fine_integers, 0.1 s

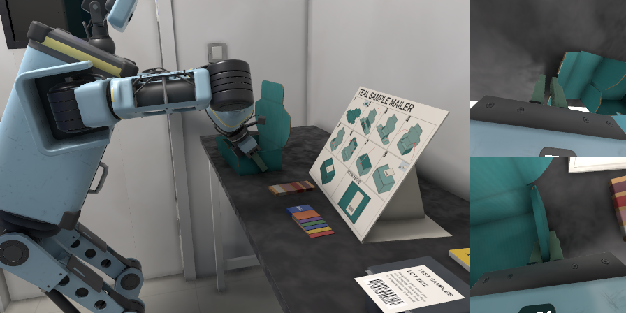R 556 -58 851, 54 -1 -84, 0 -100 1, 9. L 557 311 883, 2 -23 -97, 3 -97 23, 12. Base. Camera 186 -1105 1235, 25 92 -30, 96 -27 -5
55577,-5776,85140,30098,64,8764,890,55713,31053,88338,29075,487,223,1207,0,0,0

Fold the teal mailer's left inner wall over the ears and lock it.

55711,-5422,85104,30122,114,9041,0,55692,28830,88461,30126,371,133,4507,-9,-4,-1
